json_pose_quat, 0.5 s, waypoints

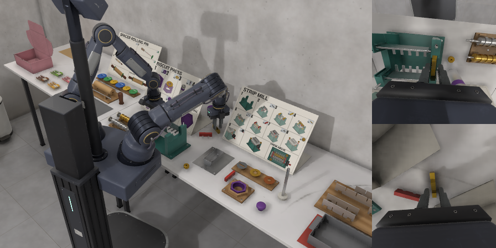R 581 -298 34, 0 0 -100, 79 -61 0, 24. L 360 -44 126, 0 0 -100, 21 98 0, 21. Base. Camera -879 -945 1148, 71 41 -57, 50 -87 0
{"right": {"position": [0.581, -0.298, 0.034], "rotation": [0.001, 0.897, 0.441, 0.001], "gripper": 0.024}, "left": {"position": [0.360, -0.044, 0.126], "rotation": [0.001, 0.106, 0.994, 0.001], "gripper": 0.021}, "base": [0.000, 0.000, 0.000]}

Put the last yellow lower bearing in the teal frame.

{"right": {"position": [0.582, -0.297, 0.017], "rotation": [0.000, 0.897, 0.442, 0.000], "gripper": 0.000}, "left": {"position": [0.371, 0.022, 0.162], "rotation": [0.000, 0.107, 0.994, 0.001], "gripper": 0.072}}
